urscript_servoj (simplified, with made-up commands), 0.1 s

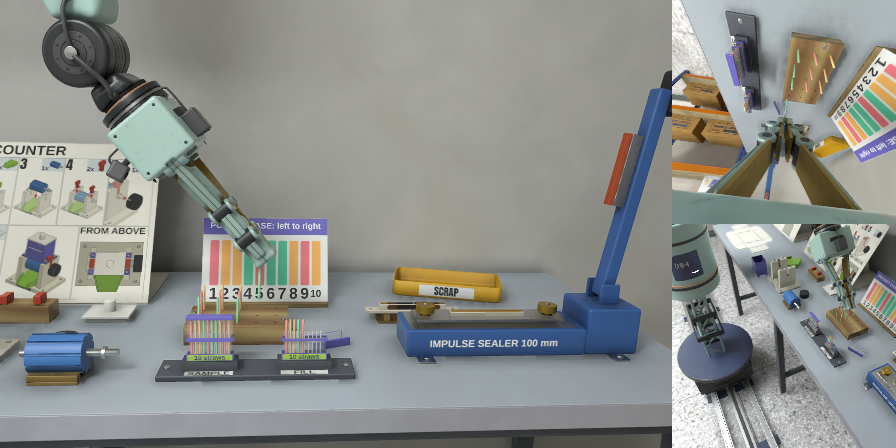R joints -47 51 124 51 -37 -5, 667 453 141, 65 0 -76, 0 100 1, 3. Torso joints 259. Camera 698 -339 332, 10 98 -19, 100 -9 3
servoj([-0.8215, 0.8847, 2.1711, 0.8970, -0.6452, -0.0939])
rq_move(251)
set_torso([0.259])

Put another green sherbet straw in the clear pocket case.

servoj([-0.7512, 0.8529, 2.1939, 0.8375, -0.6329, -0.1041])
rq_move(248)
